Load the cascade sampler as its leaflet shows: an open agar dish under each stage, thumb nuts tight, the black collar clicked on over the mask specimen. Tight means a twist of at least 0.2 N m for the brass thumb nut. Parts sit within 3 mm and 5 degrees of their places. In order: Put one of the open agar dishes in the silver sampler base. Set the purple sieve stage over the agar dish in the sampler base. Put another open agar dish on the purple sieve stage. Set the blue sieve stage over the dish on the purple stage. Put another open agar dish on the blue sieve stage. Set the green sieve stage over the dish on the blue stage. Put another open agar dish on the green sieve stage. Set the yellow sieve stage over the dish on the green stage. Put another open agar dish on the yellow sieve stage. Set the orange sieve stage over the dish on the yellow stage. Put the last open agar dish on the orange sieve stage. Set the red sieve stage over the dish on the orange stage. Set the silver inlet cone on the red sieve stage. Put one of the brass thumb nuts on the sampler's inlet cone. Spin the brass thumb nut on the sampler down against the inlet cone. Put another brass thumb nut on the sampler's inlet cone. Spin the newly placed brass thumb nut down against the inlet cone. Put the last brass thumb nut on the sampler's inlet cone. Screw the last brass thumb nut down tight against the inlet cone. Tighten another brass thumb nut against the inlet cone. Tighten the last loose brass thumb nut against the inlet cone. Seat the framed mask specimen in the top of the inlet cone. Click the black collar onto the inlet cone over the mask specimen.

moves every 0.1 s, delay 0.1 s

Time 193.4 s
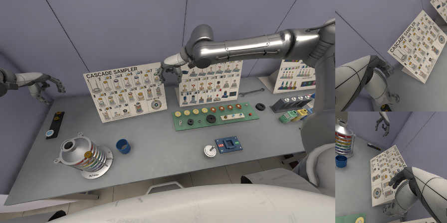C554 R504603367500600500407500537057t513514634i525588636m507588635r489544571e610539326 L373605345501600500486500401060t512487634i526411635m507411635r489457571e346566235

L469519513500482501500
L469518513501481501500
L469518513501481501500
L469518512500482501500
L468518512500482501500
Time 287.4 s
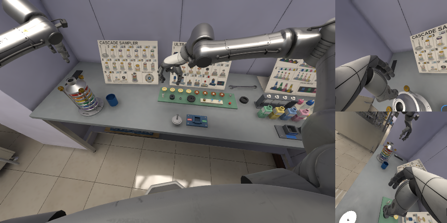C554 R504603366500600500407500537057t513514634i525588636m507588635r489544571e610539325 L375587394500600500559500419036t514475634i525423635m507423635r489457571e365549287

L499511504500481501500e517506520
L499512504500481501500e518508519
L500514503500481501500e519509520
L500511502500482501500
L500512501500482501500
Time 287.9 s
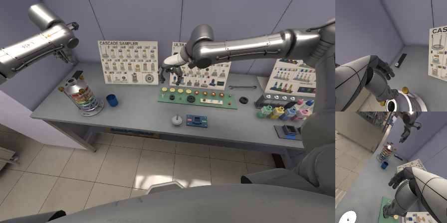C554 R504603366500600500407500537057t513514634i525588636m507588635r489544571e610540325 L373595397500600500585500447036t514475634i525423635m507423635r489457571e372553295

L500513500500481500500
L500512500500481500500
L500515500500483501500
L501526500500487501500
L501537499500492501500
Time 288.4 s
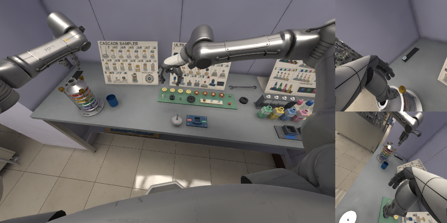C554 R504604366500600500407500537057t513514634i525588636m507588635r489544571e609540325 L373602398500600500597500475036t514475634i525423635m507423635r489457571e381558302

L500536498
L500528498500499500500e508512504
L500514498
hold
hold
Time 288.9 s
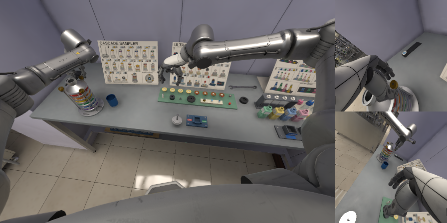C554 R504603366500600500407500537057t513514634i525588636m507588635r489544571e610539325 L373618398500600499599500483036t514475634i525423635m507423635r489457571e385565304

hold
L500501498500493500500
L500503497501486500500
L501502498501482500500
L500499499500481500500
L501498499500480500500
